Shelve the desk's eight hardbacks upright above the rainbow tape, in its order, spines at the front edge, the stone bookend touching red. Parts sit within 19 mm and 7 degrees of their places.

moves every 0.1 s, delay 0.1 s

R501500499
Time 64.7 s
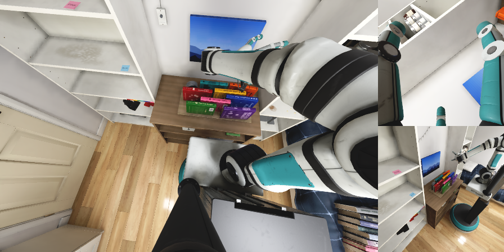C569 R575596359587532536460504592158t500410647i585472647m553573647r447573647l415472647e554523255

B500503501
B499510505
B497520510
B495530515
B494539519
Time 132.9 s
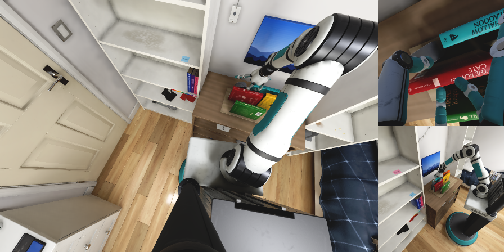C569 R612676397503597524490524403050t500467646i612463630m519527647r480527647l387463629e577546312

R538502510490511506500
R535502509490510505500
R532501508491509504500
R525501506493507503500
R517500504495505502500
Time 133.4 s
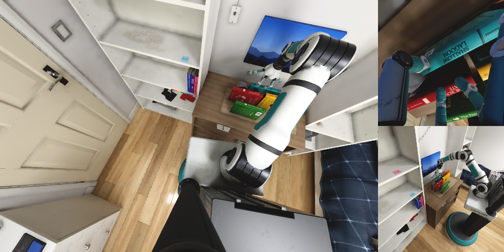C569 R631677402495600505471504404050t500467646i612463630m519527647r480527647l387463629e588562321

R508500502
R502499500500501500500
hold
hold
hold
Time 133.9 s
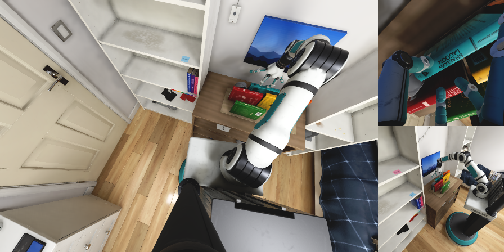C569 R634678403494600502467500405050t500467646i612463630m519527647r480527647l387463629e592568323

hold
R499499500
R498500500
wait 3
R501511497t500503501m498496500r503497500
R503523496t500504501m497495500r503496500
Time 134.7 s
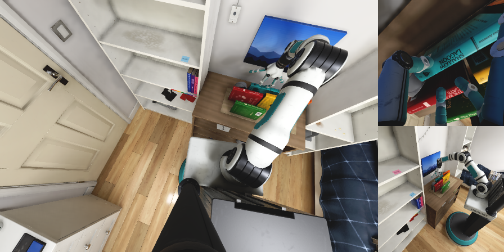C569 R634678403494600502467500405050t500467646i612463630m519527647r480527647l387463629e591568323

R509528495t500505500m497495500r503496500
R514524494t500506500m496495500r503495500
R515518493t500506500m496495500r503495500
R513512494t500506500m496495500r503495500
R508506496t500506500m498497500r504495500
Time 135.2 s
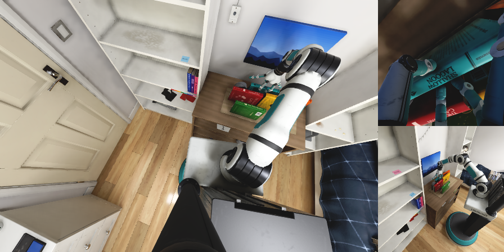C569 R639690400493600502467500405034t500475647i612463630m515520647r485521647l387463629e595575325

R504502498t500506497m498495497r503496497l501500501
Rt500517490i498501502m493486492r509487492l503501503
Rt500526483i495502505m488479486r514480486l506502505
R500500499t500528481i493503507m487477485r515478485l508503507
Ri493502506m487477485r514478485
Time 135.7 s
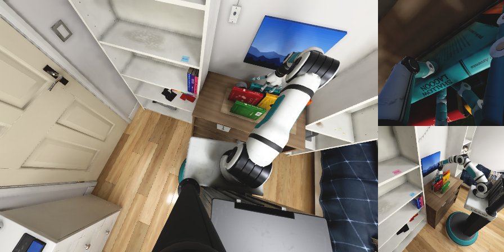C569 R641692400493600502467500405028t500478646i611464631m511519646r488519646l390464632e597577325

Ri493502505m488477485r513478485l506502505
Ri495502504r512478485l506502505
Rl506502504
Ri496501503m489477485l503501502
Ri503499498r511478485l494498495
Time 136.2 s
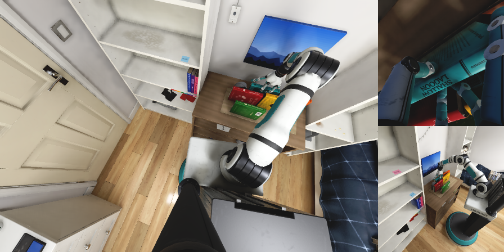C569 R641692400494600502467500405026t500479646i602467639m511518646r489518646l400467640e597577325

Ri499500500l495498496
Ri494502504l502501501
Ri484505509l516505509
Ri484505509l516505508
Ri484505508l516505507
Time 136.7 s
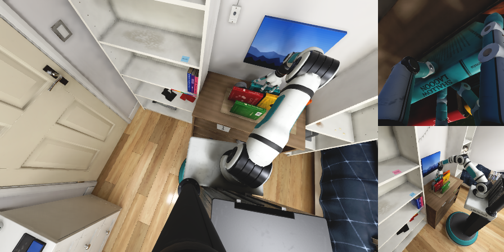C569 R641693400494600502467500405026t500479646i593470644m511518646r489518646l409470645e597577325

Ri483505506l517506506
Ri483506506l517506505
Ri491505503l517508504
Ri505503499l516510503
Ri513502496m488476485r511477486l516513502
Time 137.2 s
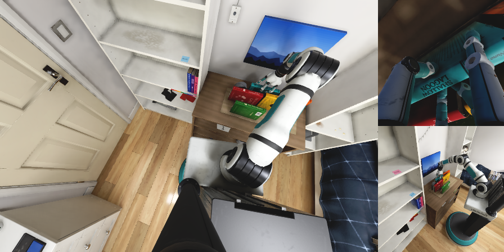C569 R641692400494600502467500405027t500479646i570474654m510519646r488519646l434476655e597577325

hold
hold
R500488502502500499500
R500475507504500497500
R500463517509500493500
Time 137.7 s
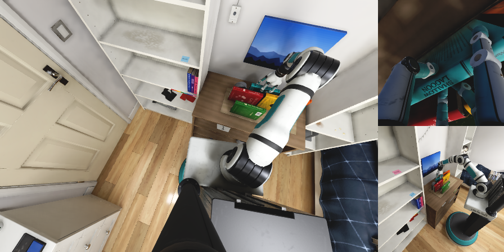C569 R641692400494600503467501406027t500480645i580473651m511519647r489520647l443480657e597576325

R498458523513500490500
R494458525516499490500
R489462523517498490500
R483465518516497490500
R475465511515495490500
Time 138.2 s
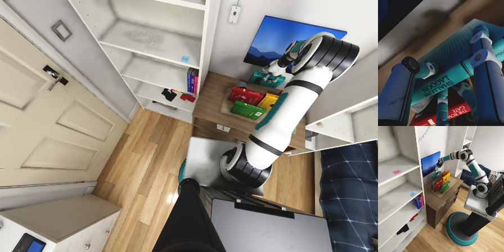C569 R639672412509596526471528408027t500480645i581473651m511519647r489520647l443480657e589561319

R464470499513493491500
R456476488511492492500
R452484480508491493500
R451489477506490494500
R450495476505490494500
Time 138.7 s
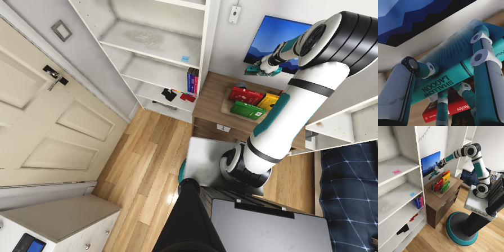C569 R621659411518586548488551415027t500480645i581473650m511519647r489520647l443480657e575543308

R449497476506490494500
R448498477506490493500
R448499478506490492500
R447502480506490491500
R447505480506491490500
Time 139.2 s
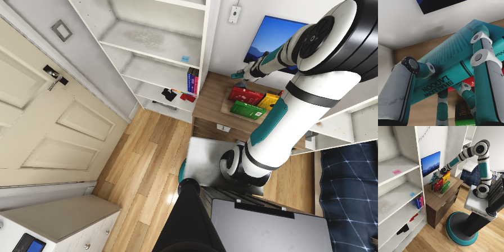C569 R593658400519578560511559420027t500480645i581473650m511519647r489520647l443480657e563533296

R448508480506491489500
R449511479505491489500
R450513479504491488500
R451515478504491488500
R451516478504491488500
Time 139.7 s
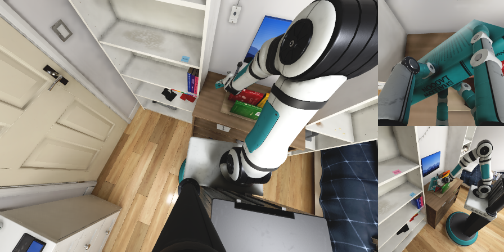C569 R566663390523568570536561429027t500480645i581473650m511519647r489520647l443480657e552532296

R451516478503492488500
R451515478503492488500
R451515478504491487500
R452515478505491487500
R452516478505491487500
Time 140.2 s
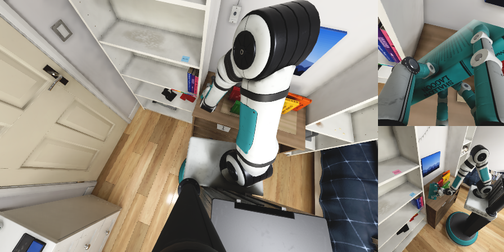C569 R539672378526558577560553440027t500480645i581473650m511519647r489520647l443480657e534538303

R451516480506490486500
R452516483507490485500
R453517488507489485500
R455518493506489486500
R457519501506489486500
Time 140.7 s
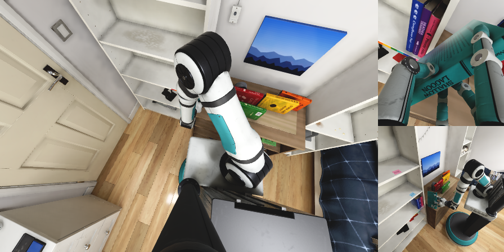C569 R513681370525542587582539458027t500480645i581473650m511519647r489520647l443480657e507553306

R459519509506489485500
R460520518506489485500
R463520524507489485500
R466520529507490486500
R469518530506491487500
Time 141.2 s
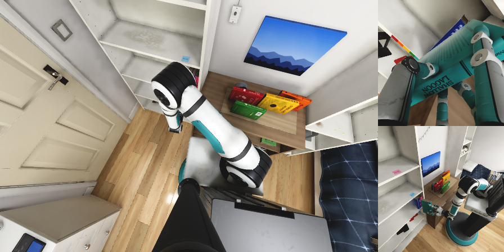C569 R491692376516527595596517479027t500480645i581473650m511519647r489520647l443480657e491574309

R477513523505493490500
R486507514504495493500
R494502506502497497500
hold
hold
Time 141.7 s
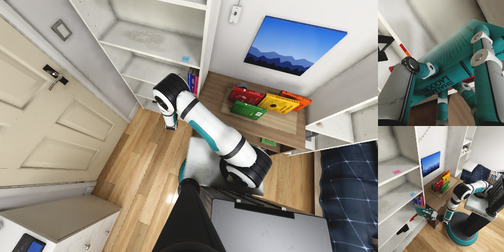C569 R479699387510519598599502490027t500480645i581473650m511519647r489520647l444480657e488587313

hold
hold
hold
R502497499502500500500
hold
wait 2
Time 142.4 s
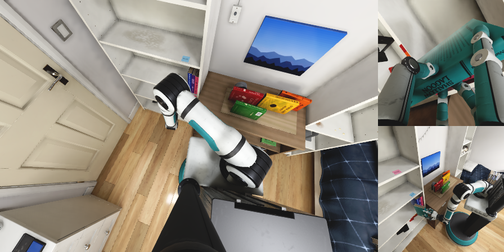C569 R480699387509518598599502490027t500480645i581473650m511519647r489520647l444480657e489587313

R505501509502503500500
R509505520503506500500
R512509530504509500500
R513511535505511500500
R514511536505511499500
